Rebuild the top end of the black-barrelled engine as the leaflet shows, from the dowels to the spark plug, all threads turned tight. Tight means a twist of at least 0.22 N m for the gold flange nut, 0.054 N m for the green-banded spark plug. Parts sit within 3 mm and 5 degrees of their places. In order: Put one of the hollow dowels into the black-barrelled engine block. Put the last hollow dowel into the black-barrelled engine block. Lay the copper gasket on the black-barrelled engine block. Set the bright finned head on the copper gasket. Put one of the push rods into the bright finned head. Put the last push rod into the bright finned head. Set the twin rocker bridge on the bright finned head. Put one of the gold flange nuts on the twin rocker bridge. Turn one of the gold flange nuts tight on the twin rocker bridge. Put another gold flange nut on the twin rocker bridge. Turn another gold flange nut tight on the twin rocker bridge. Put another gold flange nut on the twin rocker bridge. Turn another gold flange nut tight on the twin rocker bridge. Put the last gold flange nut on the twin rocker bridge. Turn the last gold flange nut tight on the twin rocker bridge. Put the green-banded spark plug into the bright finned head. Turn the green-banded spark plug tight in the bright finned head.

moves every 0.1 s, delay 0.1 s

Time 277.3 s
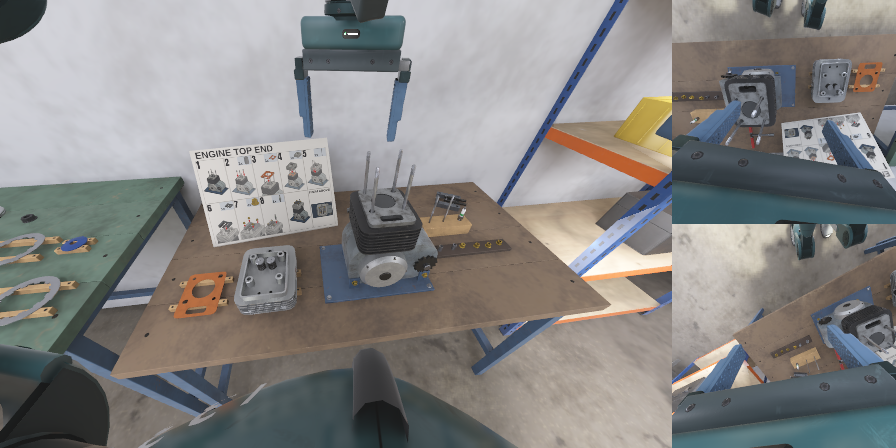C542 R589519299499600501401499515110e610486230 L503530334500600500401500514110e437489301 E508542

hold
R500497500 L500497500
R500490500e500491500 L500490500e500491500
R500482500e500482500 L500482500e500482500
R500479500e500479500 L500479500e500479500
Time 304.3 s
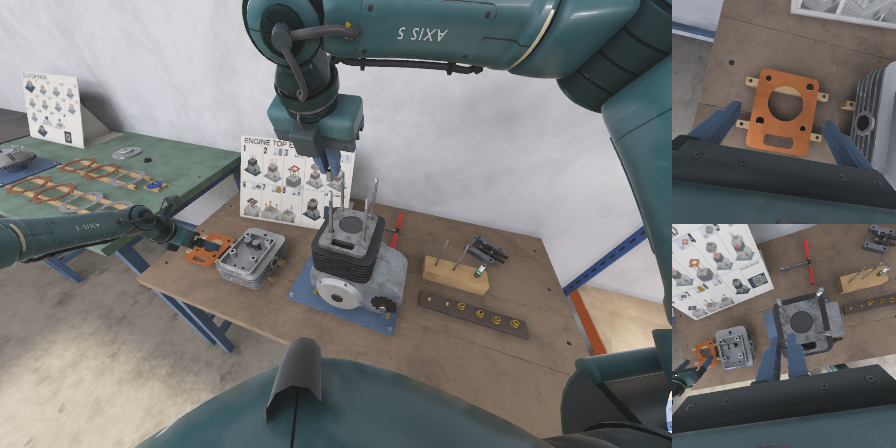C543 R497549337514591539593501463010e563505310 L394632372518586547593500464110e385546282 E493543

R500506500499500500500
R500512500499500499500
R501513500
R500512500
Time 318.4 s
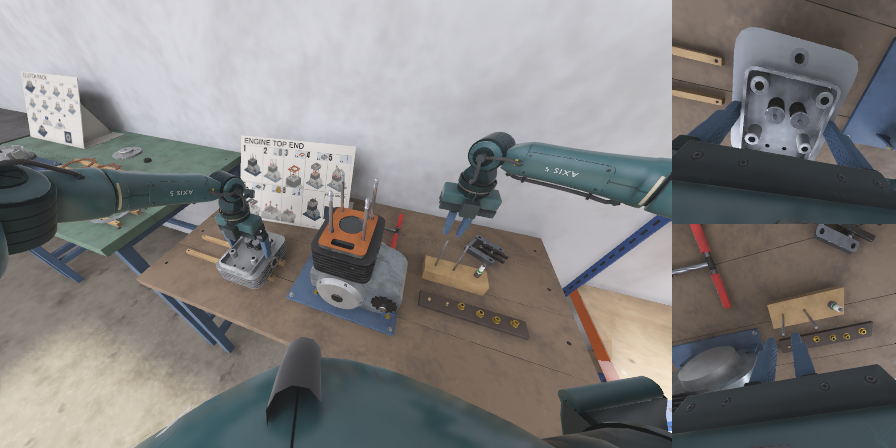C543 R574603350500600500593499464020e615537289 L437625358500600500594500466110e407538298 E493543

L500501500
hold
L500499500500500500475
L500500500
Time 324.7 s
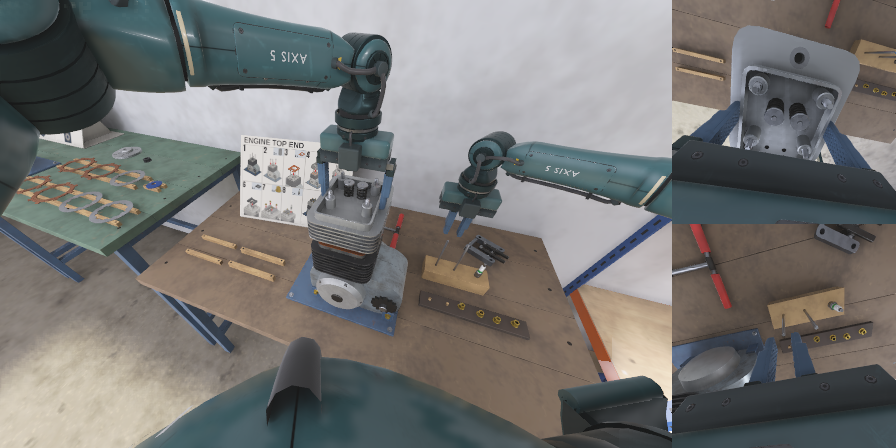C543 R574603350500600500593499464020e615537289 L507566338500600500594500465106e445504296 E493543

L499502499e501500501
L500502499e501501501
L500501499e501502502
L500500498e500500501
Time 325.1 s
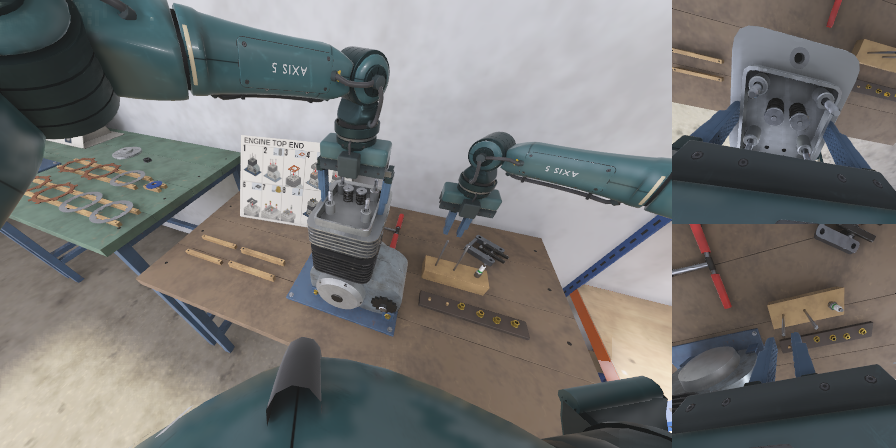C543 R574603350500600500593499464020e615537289 L507569339500600500594500465106e445505297 E493543

L500500498500500500500
hold
hold
L500504499500500500510
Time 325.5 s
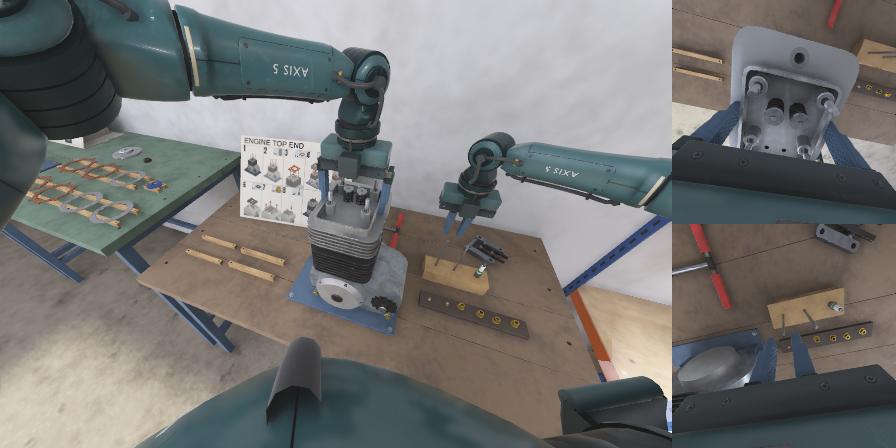C543 R574603350500600500593499464020e615537289 L507569339500600500594500465106e445505297 E493543

hold
L500502499
L500499499
L500498499
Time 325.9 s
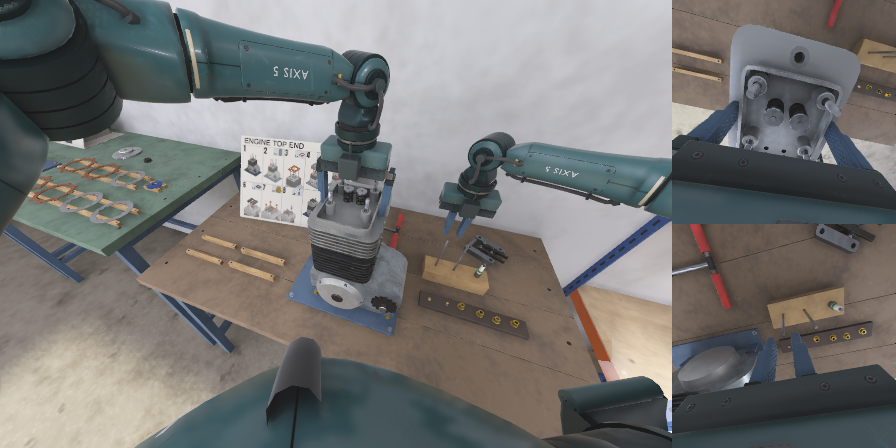C543 R574603350500600500593499464020e615537289 L507570339500600500594500465110e445505297 E493543

L500498500
hold
L500500500
hold
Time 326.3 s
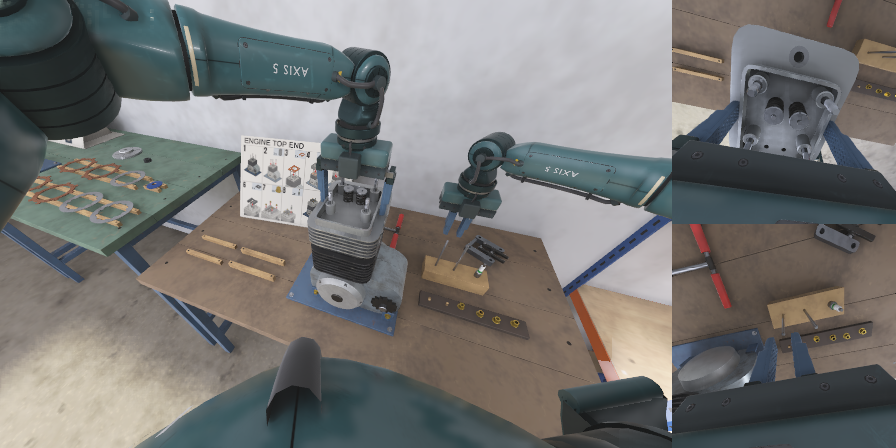C543 R574603350500600500593499464020e615537289 L507569338500600500594500465110e445505297 E493543

hold
hold
hold
L500500501
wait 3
R500508500500500501500 L500494500
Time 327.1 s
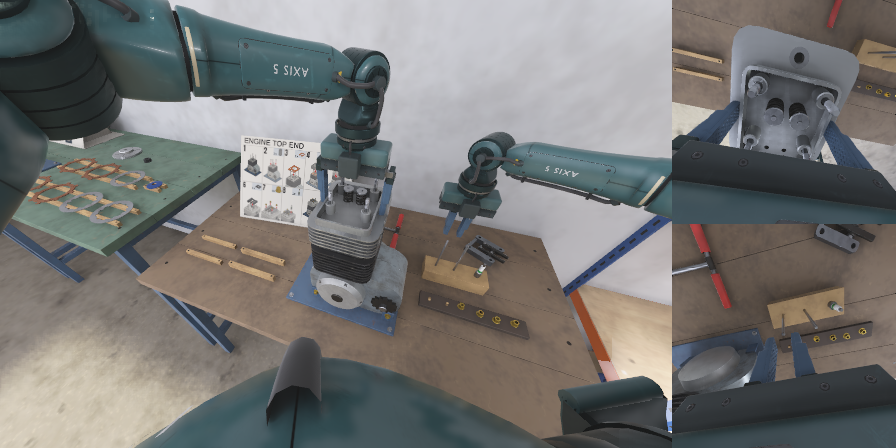C543 R574603350500600500593499464020e615537289 L507569339500600500594500465110e445505297 E493543

R499516500 L500486500
R499520500500499501500 L500477500
R499518500500499501500 L500472500
R499514499500500501500 L500475500
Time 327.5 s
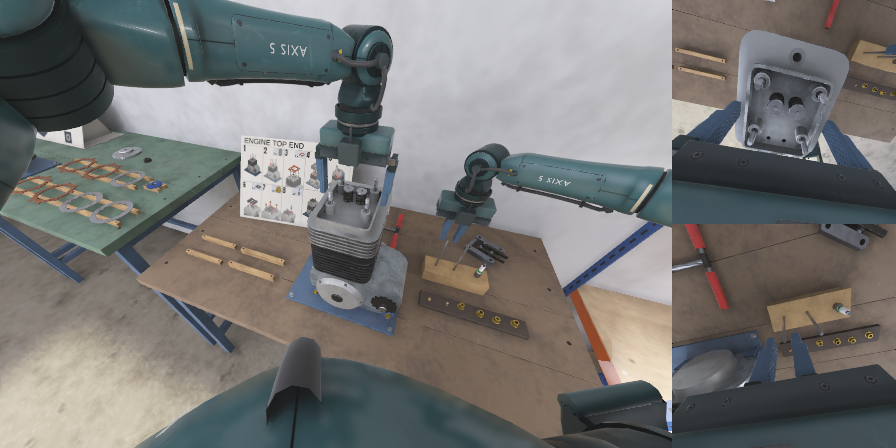C543 R574610350499600500594501465020e615539290 L507562339500600500594500465110e446503296 E493543

R500508500 L500483500
R500504500 L500491500
hold
hold
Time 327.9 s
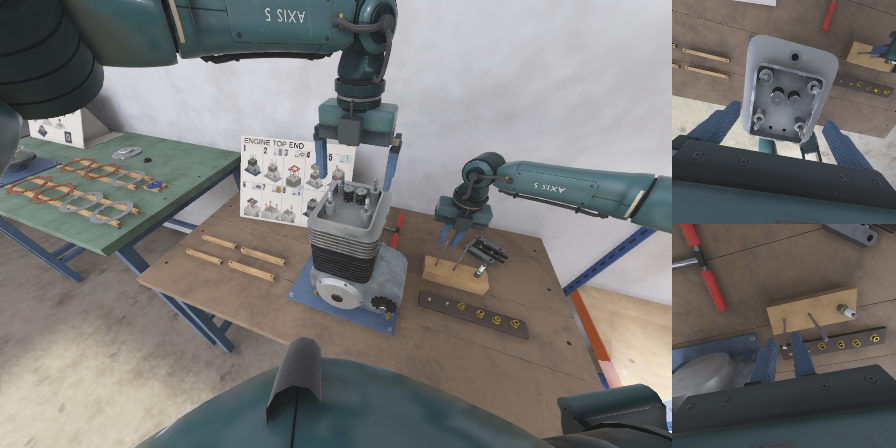C543 R574613350499600500594501465020e614541290 L507555339500600500594500465110e446500295 E493543

R500499500500500500480
hold
hold
hold
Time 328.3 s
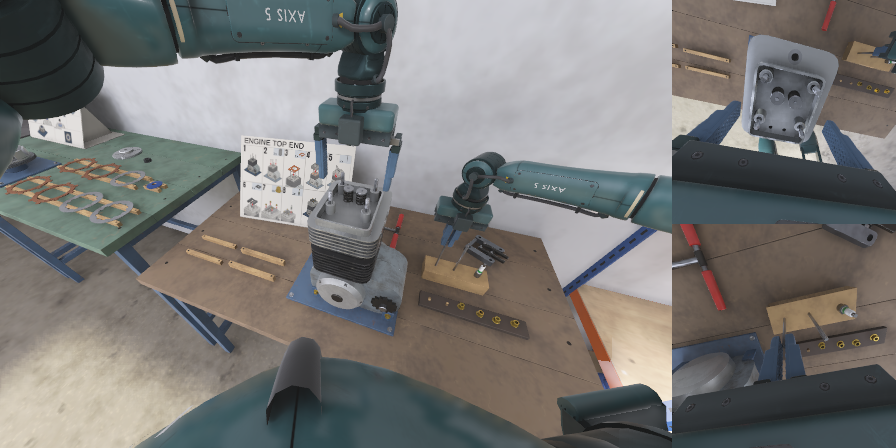C543 R574613350499600500594501465005e615541290 L507555339500600500594500465110e446500295 E493543

hold
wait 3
R500491500 L493494501
R500481500 L484488502
R500475500 L470481503
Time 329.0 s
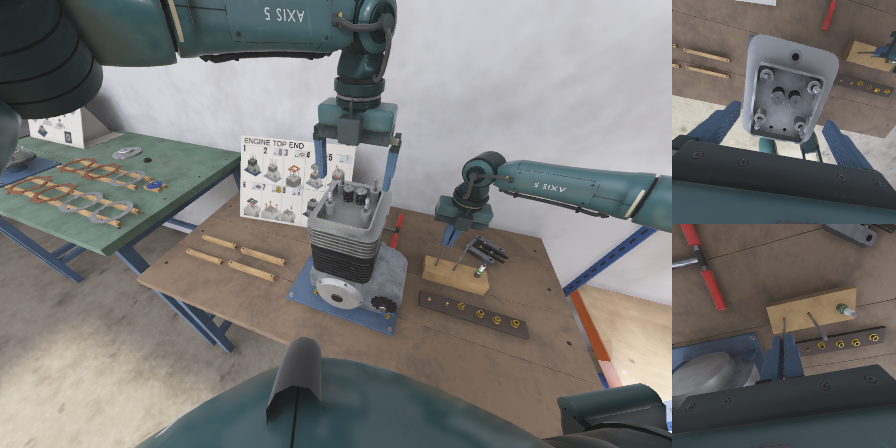C543 R574612350499600500594501465004e615540289 L506555339500600500594500465110e445500294 E493543

R499473500 L458480504
R494465498 L448484506e462490490
R487456496 L443490507
R481447493e495480504 L441497506
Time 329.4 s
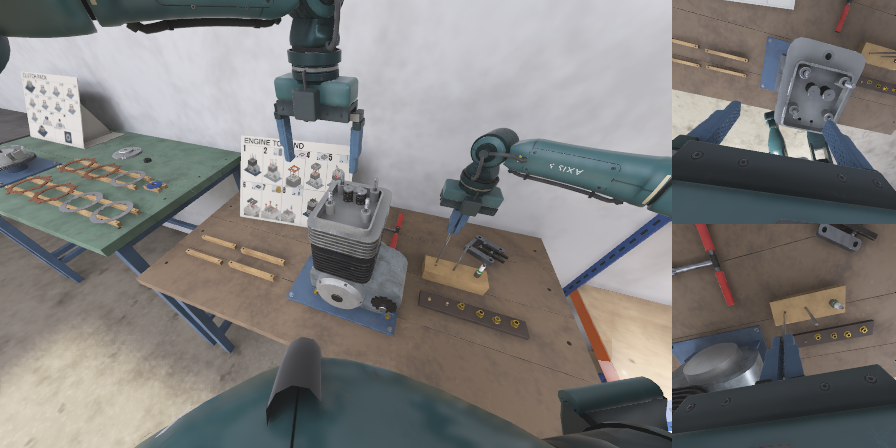C543 R573599350498600500594502465004e615537289 L489547341500600500594500465110e432496292 E493543

R476442492500500499500 L440504506
R474441491 L440508506
R472442490 L441510506
R470443490 L445509506
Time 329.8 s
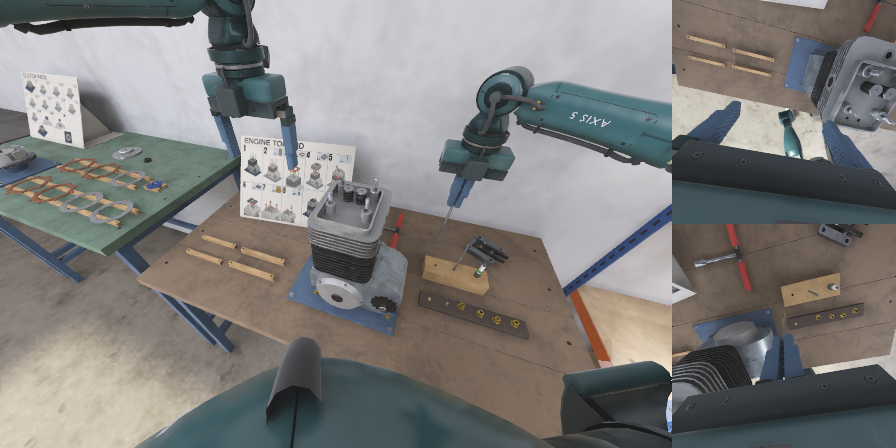C543 R563574347499600500594501465004e612528291 L463548344501600500594500465110e413497287 E493543

R468444489 L449507505
R466445489e476467510 L461504504e482504491
R465447489e473456504 L475501503
R464448487e469449498 L488499501
